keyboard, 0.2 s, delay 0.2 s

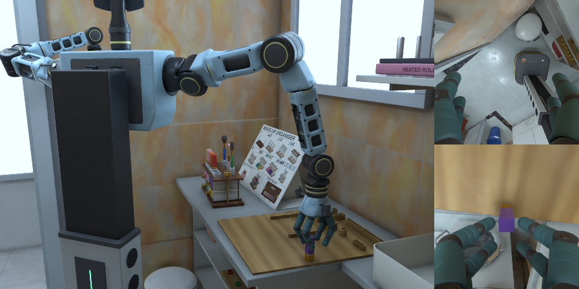R 264 488 974, 1 100 0, 92 -1 38, 28, tips 18 -22 131, 19 22 131, -19 22 131, -19 -21 131. L -495 117 1587, 0 100 0, 93 0 -36, 112, tips 19 66 131, 19 -66 131, -19 -66 131, -19 66 131. Base. Camera 568, 0 21 98, 100 1 0

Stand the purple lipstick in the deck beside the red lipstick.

R> x8 thumb 0 5 0 index 0 -4 0 middle 0 -6 0 ring 0 5 0
